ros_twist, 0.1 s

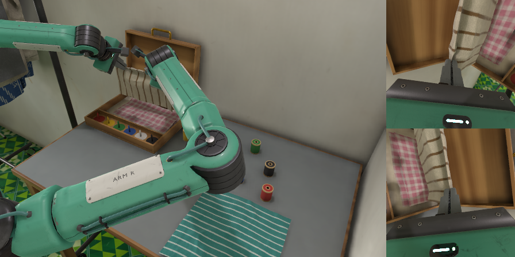R 712 -278 196, 70 31 -64, 70 -13 70, 2. L 747 -93 195, 71 -3 -71, -70 14 -70, 2. Base. Camera -108 -674 676, 75 27 -61, 34 -94 0

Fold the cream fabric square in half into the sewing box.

right_twist: {linear: {x: 0.080, y: -0.016, z: -0.037}, angular: {x: 0.05, y: -0.19, z: -0.01}}
right_gripper: {position: 0.000}
left_twist: {linear: {x: 0.082, y: -0.010, z: -0.028}, angular: {x: 0.00, y: -0.20, z: 0.04}}
left_gripper: {position: 0.001}
cmd_vel: {linear: {x: 0.000, y: 0.000}, angular: {z: 0.00}}
